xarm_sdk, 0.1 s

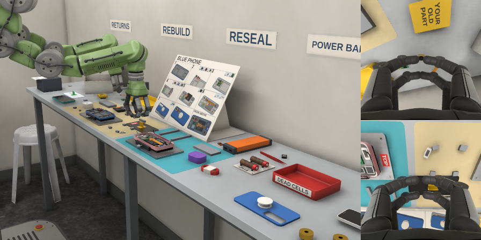R 439 -358 58, 1 0 -100, -3 100 0, 5, tips 18 -10 130, 18 11 131, -18 11 131, -18 -11 131. L 643 204 41, 13 -5 -99, 39 92 0, 6, tips 18 11 131, 18 -11 131, -18 -6 130, -18 5 131. Base. Camera -288 -1662 485, 56 78 -28, 81 -58 0
right.set_servo_cartesian([439.1, -357.9, 57.6, 180.0, 0.3, -178.1])
right.set_gripper_position(33)
right.move_thumb(18.4, -10.3, 130.5)
right.move_index(18.4, 10.5, 130.5)
right.move_middle(-18.4, 10.8, 130.9)
right.move_ring(-18.4, -10.5, 130.8)
left.set_servo_cartesian([643.3, 204.2, 41.0, 180.0, 8.0, 157.2])
left.set_gripper_position(42)
left.move_thumb(18.4, 11.1, 130.7)
left.move_index(18.4, -11.1, 130.6)
left.move_middle(-18.4, -6.4, 130.4)
left.move_ring(-18.4, 5.0, 130.6)
base.move(0.0, 0.0, 0.0)

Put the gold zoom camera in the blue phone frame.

right.set_servo_cartesian([436.0, -353.6, 56.9, 179.9, 1.7, -165.2])
right.set_gripper_position(117)
right.move_thumb(18.4, -16.6, 130.5)
right.move_index(18.4, 17.0, 130.5)
right.move_middle(-18.4, 17.4, 130.9)
right.move_ring(-18.4, -17.0, 130.8)
left.set_servo_cartesian([619.5, 172.8, 51.2, 180.0, 8.0, 159.7])
left.set_gripper_position(0)
left.move_thumb(18.4, 5.2, 127.3)
left.move_index(18.4, -2.1, 125.6)
left.move_middle(-18.4, 2.6, 125.4)
left.move_ring(-18.4, -3.9, 125.6)
